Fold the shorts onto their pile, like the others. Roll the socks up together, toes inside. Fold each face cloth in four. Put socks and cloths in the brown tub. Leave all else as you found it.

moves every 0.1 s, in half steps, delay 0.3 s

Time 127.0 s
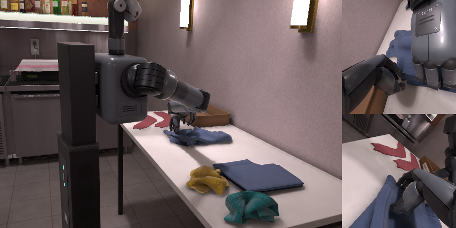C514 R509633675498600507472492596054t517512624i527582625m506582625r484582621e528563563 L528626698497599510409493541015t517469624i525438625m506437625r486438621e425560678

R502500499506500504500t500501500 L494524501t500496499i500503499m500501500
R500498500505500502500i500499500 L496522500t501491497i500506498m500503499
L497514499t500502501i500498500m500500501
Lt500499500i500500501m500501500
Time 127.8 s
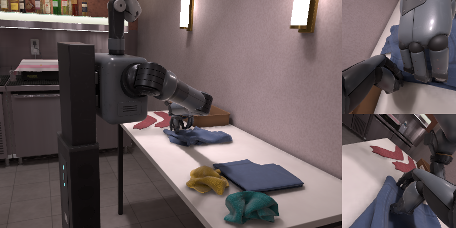C514 R509632675496599515472485595054t517511624i527582625m506582625r484582621e530565560 L525633698497599511408493539001t517461622i524444624m506443624r486441621e423563677

Rt501501500 Lt500503501
L500504500
L501504502
L501506502
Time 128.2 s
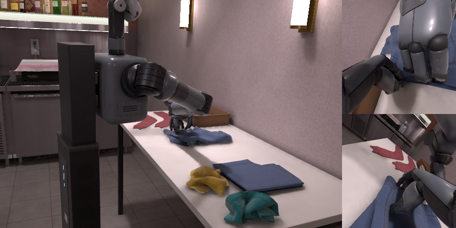C514 R509632675496599515472485595054t517511624i527582625m506582625r484582621e530565560 L525633698497599511408493539004t517463623i524442624m506442624r486442621e423563677

L500506500
hold
L498504501
hold
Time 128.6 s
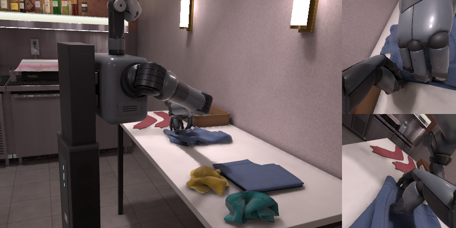C514 R510632675496599515472485595054t517511624i527582625m506582625r484582621e530565560 L525634698497599511408493539007t517465623i525442625m506442624r486441621e424563677

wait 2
R497502499
R492502497
R484502495 L498504501
R481504494
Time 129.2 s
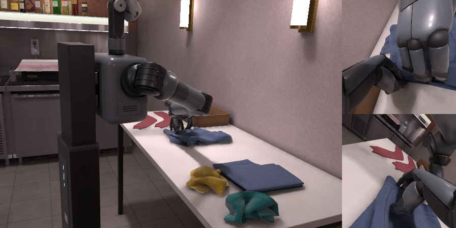C514 R509632675496599515472485595054t517512624i527582625m506582625r484582621e530565560 L525635698497599511408493539006t517465623i524442624m506442624r486441621e424563677

R481504494 Li500498501
R480502492t502500500
R480504492
R481504494t503499500
